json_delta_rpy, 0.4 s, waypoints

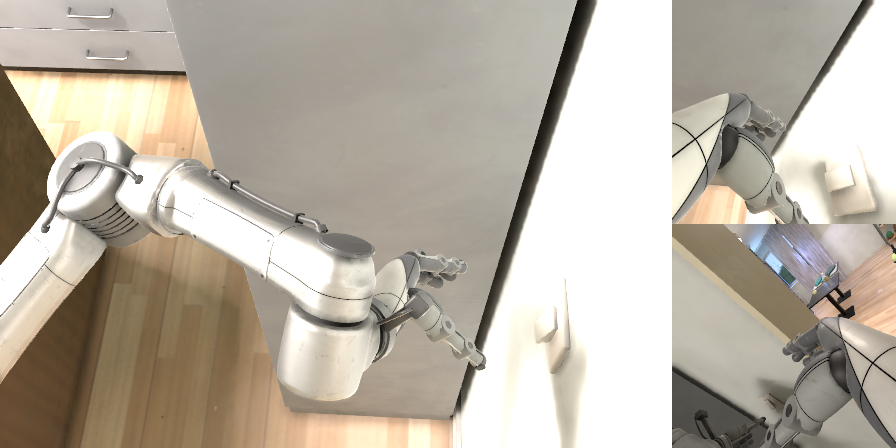R 369 -268 1448, 70 70 -13, 71 -71 -1, 104, tips 9 -10 133, 25 112 135, 7 113 135, -11 113 131. L 679 -42 1282, 54 -54 -64, -51 -82 26, 104, tips 9 10 133, 25 -111 135, 7 -113 136, -11 -113 131. Camera 351 -244 2159, 29 38 -88, 75 -66 -3

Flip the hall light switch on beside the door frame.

{"done": true}
